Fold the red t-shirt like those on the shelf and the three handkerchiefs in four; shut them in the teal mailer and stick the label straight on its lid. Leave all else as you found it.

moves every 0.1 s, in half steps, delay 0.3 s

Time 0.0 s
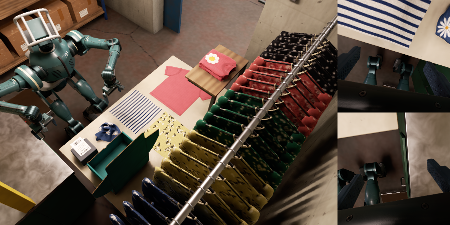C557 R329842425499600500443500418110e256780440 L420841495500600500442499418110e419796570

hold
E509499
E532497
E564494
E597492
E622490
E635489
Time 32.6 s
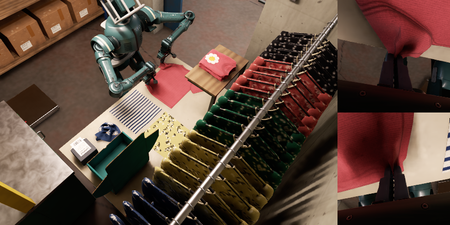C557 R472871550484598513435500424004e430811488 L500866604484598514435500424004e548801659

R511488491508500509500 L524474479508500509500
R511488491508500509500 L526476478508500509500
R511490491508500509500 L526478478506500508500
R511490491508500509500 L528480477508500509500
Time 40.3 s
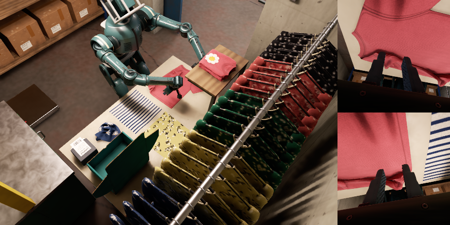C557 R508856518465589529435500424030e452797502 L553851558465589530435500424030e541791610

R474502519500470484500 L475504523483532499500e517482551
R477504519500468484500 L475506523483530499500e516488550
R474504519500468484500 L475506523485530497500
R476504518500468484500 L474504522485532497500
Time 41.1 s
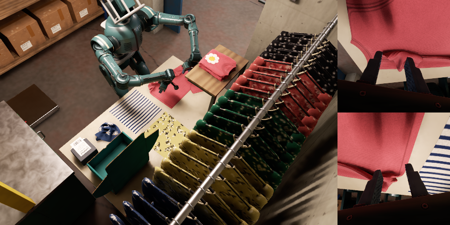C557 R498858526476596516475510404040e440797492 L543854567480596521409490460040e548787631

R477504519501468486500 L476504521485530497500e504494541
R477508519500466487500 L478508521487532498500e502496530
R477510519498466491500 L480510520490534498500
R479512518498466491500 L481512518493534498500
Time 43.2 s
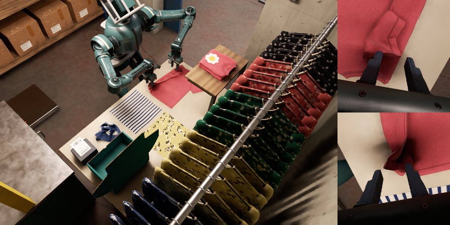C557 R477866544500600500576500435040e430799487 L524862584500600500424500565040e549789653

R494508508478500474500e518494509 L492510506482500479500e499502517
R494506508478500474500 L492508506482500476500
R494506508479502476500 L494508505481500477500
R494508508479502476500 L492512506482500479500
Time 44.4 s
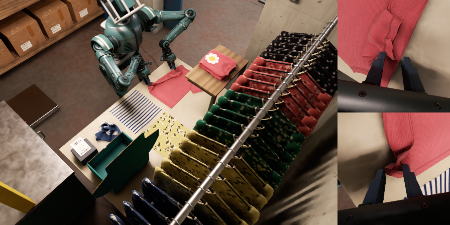C557 R475872547538587468566450443030e441804493 L522869586534590471432544558030e549796657

R511500491 L511502491496500495500
R509500492 L509500492496500495500
R505500496
R502500499 L502500499
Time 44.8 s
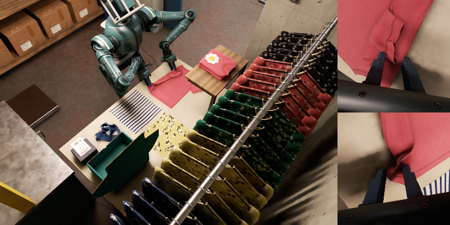C557 R477873545538587467566450444030e440804493 L523870585537588469433548556030e549798657

hold
hold
R500502497498500501495 L502500499499500498495
R502502496498500501490 L505502496499500498490
R503502497 L505502496
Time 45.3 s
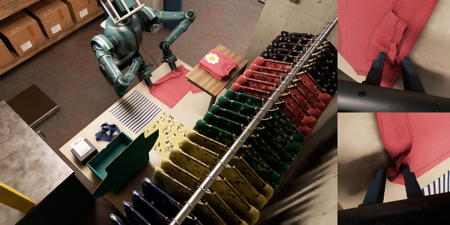C557 R478873545538587468566450444030e440803492 L524870584538587468434550556030e549798657

R503504497500500500494 L505502496500500500495
R503504497 L505502496
R505502496500500500496 L505502496500502500495
R505502496 L505502496
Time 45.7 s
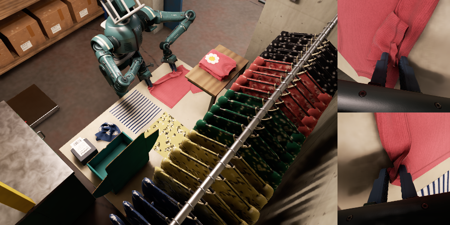C557 R478874544538587467566450444014e440804492 L525870583539586468434550556015e549798657

R503504497500500500495 L505502496500500500495
R503504497500500500495 L505502496500500500495
R503502497 L505502496
hold
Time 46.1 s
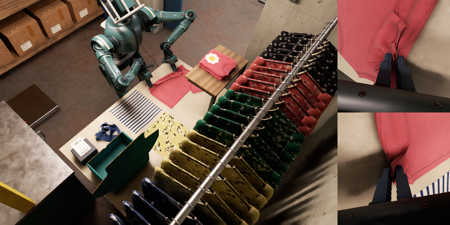C557 R479874543538587467566450444004e440804492 L526871583538586467434550556005e549798657

hold
R500502500500500500490 L500500500500500500490
hold
hold
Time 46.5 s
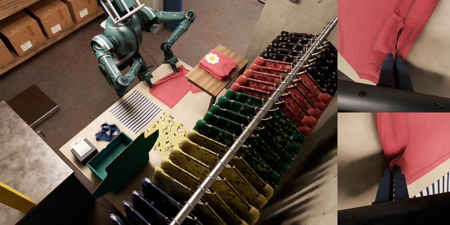C557 R479874543538587467566450444004e439804492 L527871582538586467434550556005e549798656

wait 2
R497496500506498508500 L500496503506498508500
R496490498513498515500e481478487 L498490504513498515500e502476496
R495488497517500517500e477472485 L497486503515500518500e500470497
R495488497517500517500 L495486504515500518500e499474498
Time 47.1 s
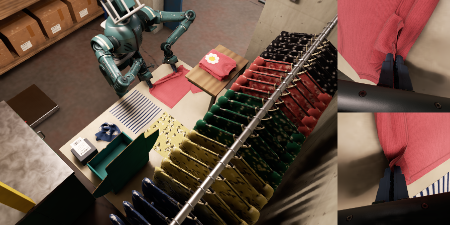C557 R479874543536588469567452444003e439803492 L527871582537588469433548557005e549797657

R493486498514500517500 L497486505514500517500
R493486498514500517500 L497486505514500517500
R493486498515500518500 L497486505515500518500
R493488498515500518500 L495486504515500518500
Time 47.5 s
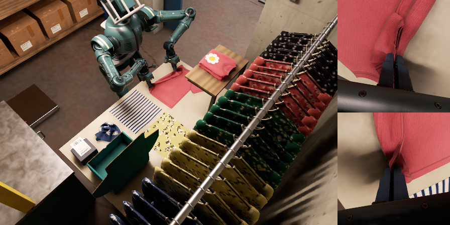C557 R478871542524595480572469439003e434798488 L526867583524595479428532561005e549792656

R493488498514500517500 L495486504515500518500
R493488498514500517500 L497484505515500518500
R493486498515498518500 L497484505514500517500
R493486498514498517500 L495486504513500515500
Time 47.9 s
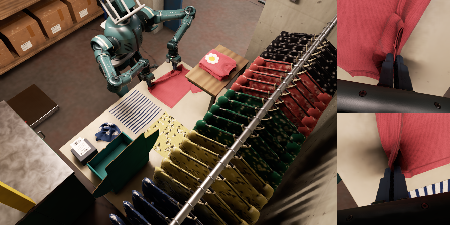C557 R476868542511599491575485436003e430796486 L525864584511599491424514564004e549789656

R496492498509500511500 L497492503509500511500
L500496500
hold
hold
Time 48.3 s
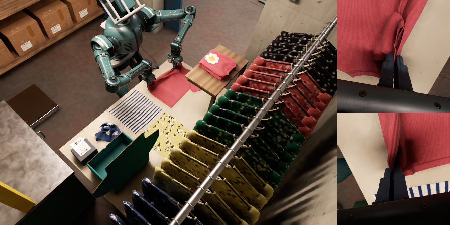C557 R475866542500600501576500436003e427795485 L524861585500600500424500564004e549788654

hold
hold
hold
R500502500
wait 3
R498494501498500501500 L494508508
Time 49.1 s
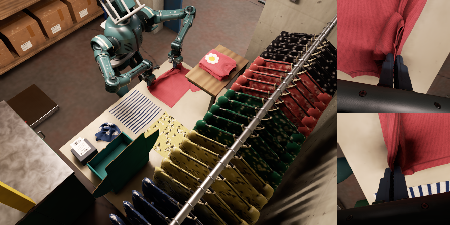C557 R475866542500600501576500436003e427795485 L524861585500600500424500564004e549788654

R497486500 L489514515
R500484500500500503500 L489516517503502500500
R503488497504500505500 L489516515505502503500
R508494494509500511500 L493514511508500509500
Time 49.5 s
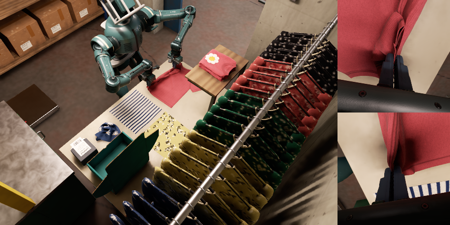C557 R475865542500600500576500436003e428794486 L523863587500600500424500564004e549789655

R512500490515502518500 L498512507513500515500
R514504488518500521500 L500510503515500518500e502500477
R515504487518500521500 L500510503515500518500
R515502487518500521500 L500510503514500517500
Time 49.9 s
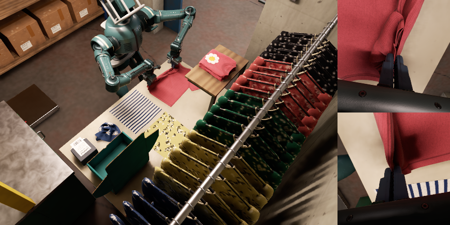C557 R476863540492599507576511435003e428795486 L522866589493600506424491565004e549790654

R514504488518500521500 L501510502514500517500
R514508488518500521500 L504508499516500516500
R514510488517500520500 L504506499516500516500
R514510488517500520500e524514513 L505506496513500515500
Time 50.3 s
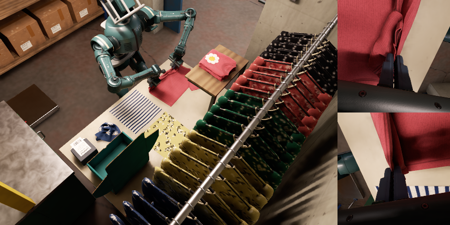C557 R480864538476595520572532438003e431798487 L522868589480597517427474563004e550791650

R512510490517500520500 L505506496513500515500
R512512490514500520500 L506506498513500512500
R512514490514500520500 L505506496512500514500
R511514491515500518500 L503506497510500512500
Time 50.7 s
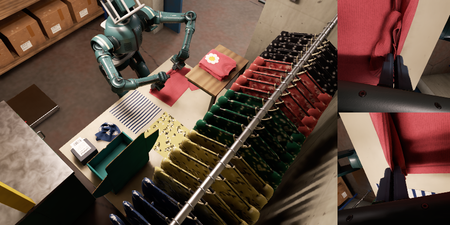C557 R483866535462586533566550444003e436802490 L522869589469591527431459559004e550794644

R511516491514500517500 L503504497509500511500
R509518489513500515500 L503502497509500511500
R509518492513500515500 L503502497508500509500
R505510496508500509500 L502502499505500506500
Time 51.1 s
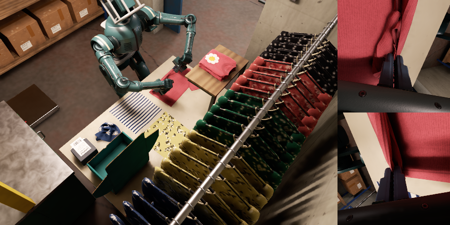C557 R485869533451576542558565450003e442807494 L523870588460585534435448555004e550797640

R502504499 L500502500
hold
hold
hold
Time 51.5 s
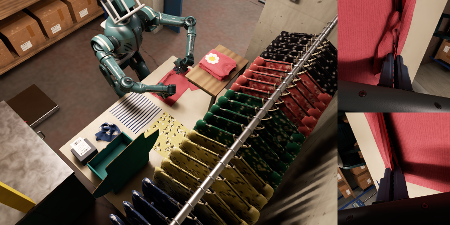C557 R486872532446570547553572454003e445811498 L524871588456582537438442553004e549798637

hold
hold
R502500499
hold
R500500500501498502500
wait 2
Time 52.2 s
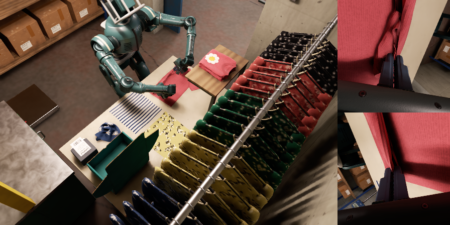C557 R487872532446570546553571454003e445811498 L523871588456582537438442553004e549798637

R493488504492500491500 L500496503496500493500
R486478509486500483500 L497492503491500486500
R486472512483502480500e469460469 L495488504487500485500
R485474513483502480500 L495486504487500485500
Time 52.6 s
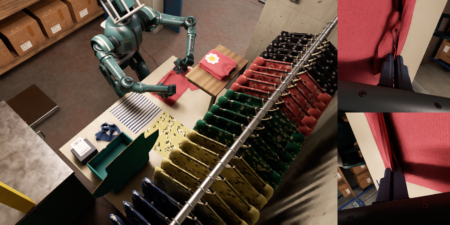C557 R486871532447572545555570454003e444810497 L524870588458583536437444554004e550797638

R485472513485500482500 L495488504488500486500
R485474513485500482500 L493488504488500486500e500478521
R483480514483500480500 L492492506488500486500
R480488517482500479500 L489494509488500486500
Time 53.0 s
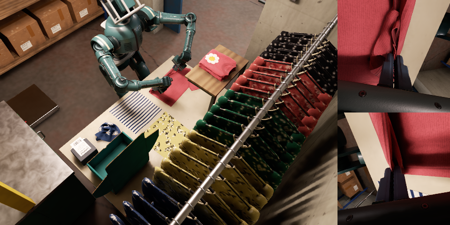C557 R483865535459584535564554445003e437802490 L522868589468591528431458559004e550794644

R477492519482500479500 L488496510488500486500
R474494519483500480500 L485498510487500485500
R476494518482500479500 L485498510487500485500
R476494518482500479500 L488498510487500485500
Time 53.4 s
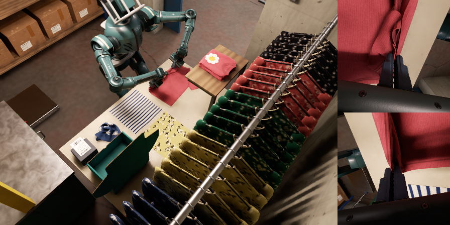C557 R479862539473593523571535439003e431797487 L520866590478596519427471562004e550791649

R477498519485500482500e493476498 L489500512488500486500
R477504519486500483500e497482500 L488504510490500488500
R477512519486500483500 L489508509491500489500
R476516518487500485500 L488508507491500489500
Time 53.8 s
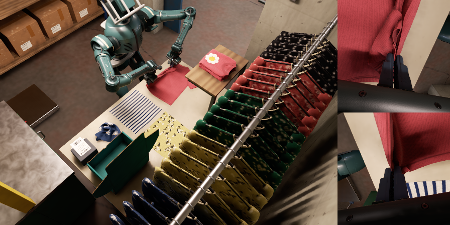C557 R473861543488599510575516436003e427792486 L517866593489599510424485564004e549789655

R477516517488500486500 L489508509491500489500
R479518518488500486500 L489510509491502489500
R477518519488500486500 L491510508492500491500
R477520517487500488500 L491510508492500491500
